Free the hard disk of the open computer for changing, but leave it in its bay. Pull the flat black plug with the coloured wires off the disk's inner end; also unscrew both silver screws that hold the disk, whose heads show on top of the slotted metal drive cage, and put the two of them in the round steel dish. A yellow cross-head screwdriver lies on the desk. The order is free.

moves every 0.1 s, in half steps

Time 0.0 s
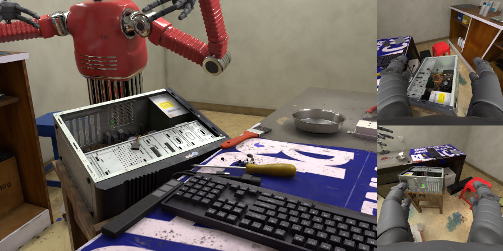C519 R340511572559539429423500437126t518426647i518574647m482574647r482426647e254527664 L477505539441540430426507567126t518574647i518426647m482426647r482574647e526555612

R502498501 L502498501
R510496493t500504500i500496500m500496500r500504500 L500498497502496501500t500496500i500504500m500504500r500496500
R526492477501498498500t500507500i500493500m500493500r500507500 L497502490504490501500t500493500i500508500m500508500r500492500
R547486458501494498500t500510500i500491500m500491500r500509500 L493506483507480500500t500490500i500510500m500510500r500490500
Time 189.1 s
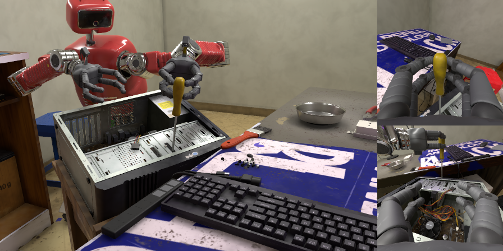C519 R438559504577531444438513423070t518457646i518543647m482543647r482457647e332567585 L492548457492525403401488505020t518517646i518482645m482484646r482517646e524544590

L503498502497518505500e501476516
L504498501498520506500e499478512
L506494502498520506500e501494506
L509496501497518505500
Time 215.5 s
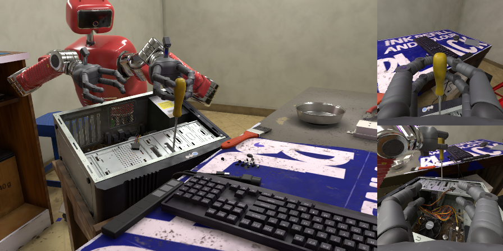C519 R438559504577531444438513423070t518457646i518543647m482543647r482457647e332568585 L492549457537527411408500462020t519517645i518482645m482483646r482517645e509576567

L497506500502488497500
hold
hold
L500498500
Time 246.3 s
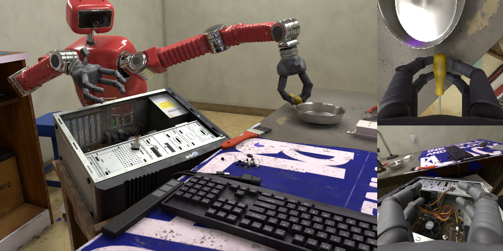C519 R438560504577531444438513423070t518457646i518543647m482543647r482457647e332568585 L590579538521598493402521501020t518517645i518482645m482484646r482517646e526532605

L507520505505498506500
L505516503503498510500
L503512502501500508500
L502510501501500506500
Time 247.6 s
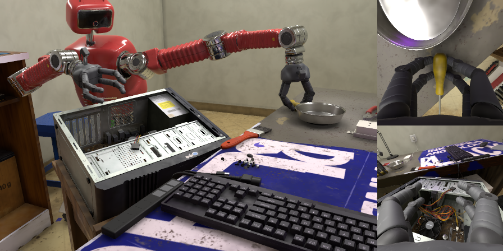C519 R438559504577531444438513423070t518457646i518543647m482543647r482457647e332568585 L591584539513599496401513501024t518519646i518480646m482482647r482519646e525537598

hold
Lt500501500i500500499m500500499r500500499
L502500501499500502500t500503500i500498500m500498500r500502500
Lt500506500i500495500m500494500r500507500
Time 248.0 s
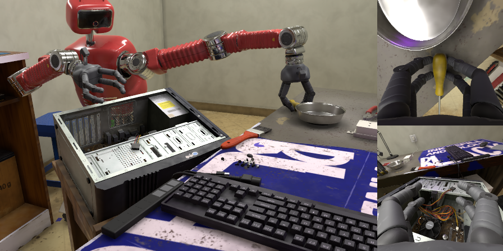C519 R438560504577531444438513423070t518457646i518543647m482543647r482457647e332568585 L591584539512599496401512501028t518521646i518478646m482480646r482519645e525537598

Li500494501m500493500r500508501
Li500497500m500495500r500509501
Lt500501501r500508502
Lr500508502
Li500500501r500508502
hold
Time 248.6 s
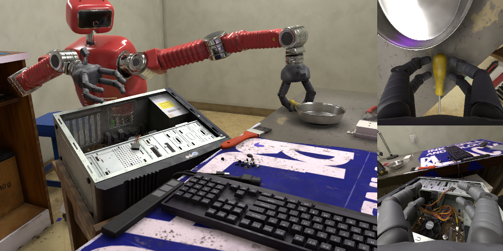C519 R438559504577531444438513423070t518457646i518543647m482543647r482457647e332568585 L591584539512599496401512501036t518526647i518474647m482474646r482525646e525537598

L500498500500500500500r500508502
L500484500
L500470500497500500500
L502468504490502500500r500500501
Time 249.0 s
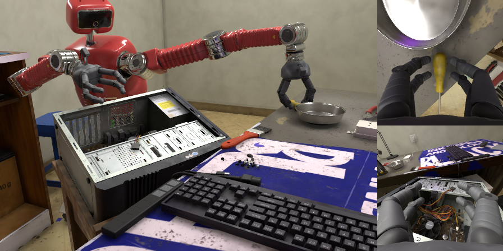C519 R438560504577531444438513423070t518457646i518543647m482543647r482457647e332568585 L591581539512599495401512501036t518526647i518474647m482474646r482532648e525536597

L503476510482502502500r500495500
L503486517472504505500r500495499
L500492520465504507500r500496499
L501494523461504506500
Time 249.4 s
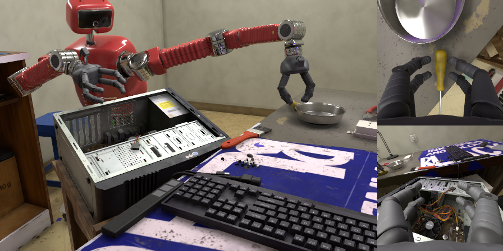C519 R438559504577531444438513423070t518457646i518543647m482543647r482457647e332568585 L591579541509596475400509501036t518526647i518474647m482474646r482527647e528536611

L502496521461504506500
L502496521460504508500
L500496520461504506500
L500494520461504506500
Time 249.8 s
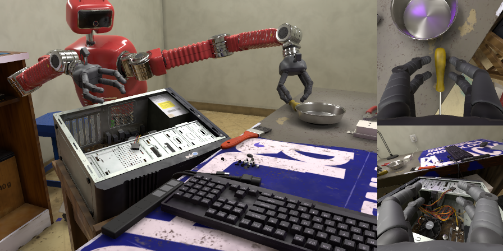C519 R438560504577531444438513423070t518457646i518543647m482543647r482457647e332568585 L591578544504586448400506502036t518526647i518474647m482474646r482526647e531541629

L502494521461506506500
L502494518461506506500
L502496518461504506500
L500496520463504508500
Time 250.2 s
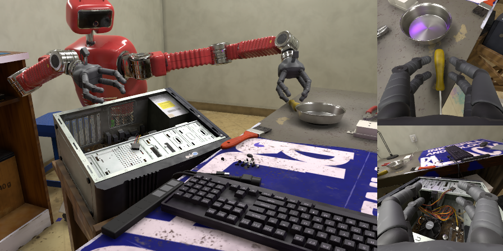C519 R438559504577531444438513423070t518457646i518543647m482543647r482457647e332568585 L591577547498568427400502504036t518526647i518474647m482474646r482526647e531551642

L502496518467504506500
L502496511475504504500
L501496508483502503500
L499498504490502503500
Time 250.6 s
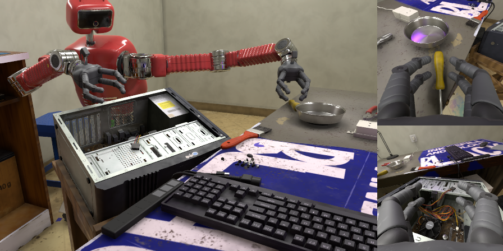C519 R438560504577531444438513423070t518457646i518543647m482543647r482457647e332568585 L591576549495555417400500506036t518526647i518474647m482474646r482526647e531560647

hold
hold
hold
L500508500t500497500i500503500m500503501r500496500
L500518500500498500500t500497500i500505499m500504500r500495499
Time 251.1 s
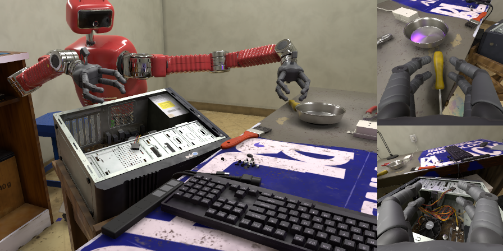C519 R438559504577531444438513423070t518457646i518543647m482543647r482457647e332568585 L591577549494555416400500506035t518525647i518475647m482474647r482526647e531562647

L501524498t500489497i500516495m500514496r500485495
L500522500t500499500i500501500m500502500r500499500
L500514500
Lm500495502
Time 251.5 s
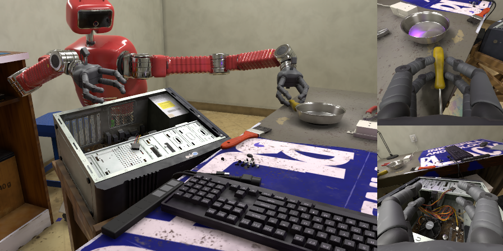C519 R438560504577531444438513423070t518457646i518543647m482543647r482457647e332568585 L591582549495554416400500506025t518521646i518480646m482480646r482520646e530564648

hold
hold
Lt500496500i500504500m500504500r500496500
Lt500495500i500505500m500505500r500495500
Lt500495500i500505500m500505500r500495500
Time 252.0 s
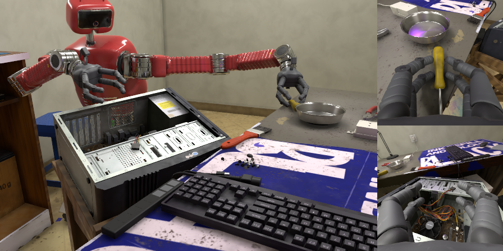C519 R438559504577531444438513423070t518457646i518543647m482543647r482457647e332568585 L591582549495555416400500506023t518519647i518481647m482481647r482519647e530564648

Lt500495500i500505500m500505500r500495500
Lt500495500i500505500m500505500r500495500
Lt500495500i500505500m500506500r500495500
Lt500495500i500505500m500501500r500499500
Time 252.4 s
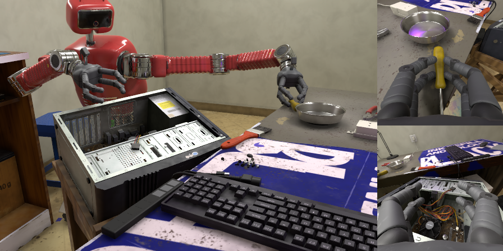C519 R438559504577531444438513423070t518457646i518543647m482543647r482457647e332568585 L591582549495555416400500506011t518513647i518486647m482484647r482515647e530564648

Lt500495500i500505500m500500499r500500499
Lt500495500i500506500r500500499
Lt500495500i500506500
Lt500499499i500502499m500503499r500498499
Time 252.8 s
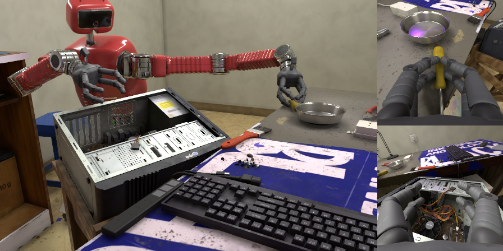C519 R438560504577531444438513423070t518457646i518543647m482543647r482457647e332568585 L591582549495555416400500506000t518507647i518492647m482484647r482516647e530564648

Lt500497498i500505497m500508498r500493498
Lt500495497i500509495m500511496r500489496
Lm500511496
Lt500498499i500503498m500505498r500495498
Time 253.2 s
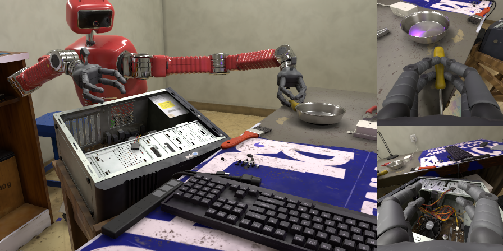C519 R438559504577531444438513423070t518457646i518543647m482543647r482457647e332568585 L591582549495555416400500506000t518506646i518494646m482485646r482515646e530564648

Li500502499
Lr500495499
L500490500i500503499
L499474502
L499452502r500495498
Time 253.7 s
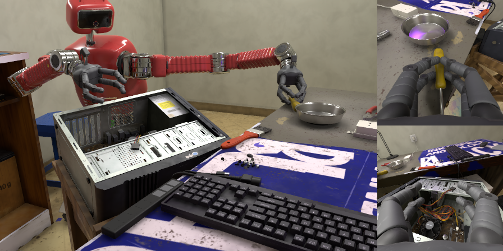C519 R438560504577531444438513423070t518457646i518543647m482543647r482457647e332568585 L591579549495555416400500506000t518506646i518493646m482485646r482515647e530563648

L497432505
L492414501
L487402498500498500500
L479406485500496500500
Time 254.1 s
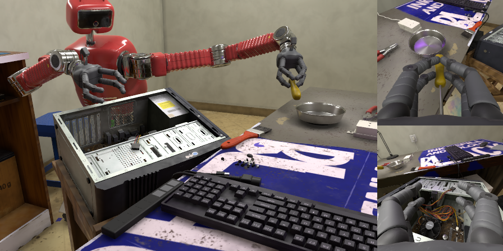C519 R438560504577531444438513423070t518457646i518543647m482543647r482457647e332568585 L589561548496555417400500504000t518506646i518493646m482485646r482515646e530555647

L467424467500492500500
L455450443498488499500
L444470423498484499500
L436486410498482499500
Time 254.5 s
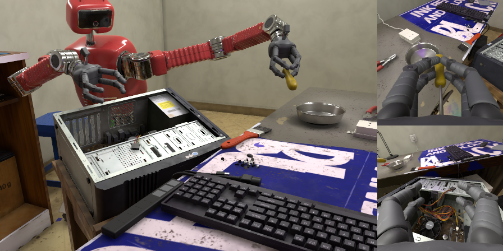C519 R438559504577531444438513423070t518457646i518543647m482543647r482457647e332568585 L581553538503555417400500497000t518506646i518493646m482485646r482515646e529546647

L434492406499482502500
L433494405499480502500
L433492405498480499500
L433494405498480499500e488434447
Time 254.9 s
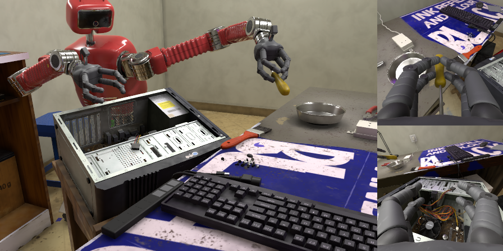C519 R438559504577531444438513423070t518457646i518543647m482543647r482457647e332568585 L566552515516555418402501481000t518506646i518493646m482485646r482515646e528535641

L432492402498480499500
L435494405499482502500
L434494406499482502500
L434494403497480500500
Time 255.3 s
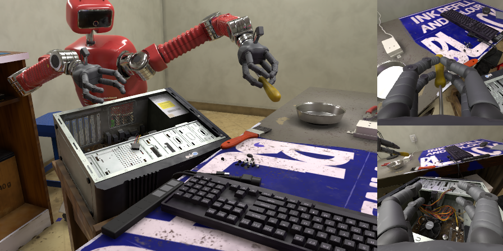C519 R438560504576531444438513423070t518457646i518543647m482543647r482457647e332568585 L553551495526555421405500468000t518506646i518493646m482485646r482515646e524520625

L433492405498480499500
L434492406498480499500
L439492410500482500500e466486400
L439490410497482500500e468500401
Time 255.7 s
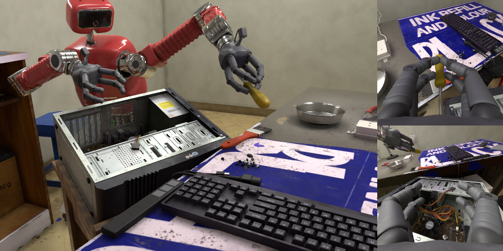C519 R438560504577531444438513423070t518457646i518543647m482543647r482457647e332568585 L540551476537556425410501456000t518506646i518493646m482485646r482515646e515511604

L441492414497482500500e468512403
L442492416498482499500e467522402
L447492420498484499500e463526407
L452492426497484500500e448512411
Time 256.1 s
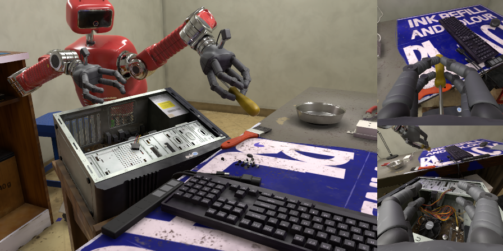C519 R438560504576531444438513423070t518457646i518543647m482543647r482457647e332568585 L529550458546555430416501445000t518506646i518493646m482485646r482515646e508515584

L449490427497486500500e428498412
L446490424498486499500
L445494422498486499500
L447498423498486499500
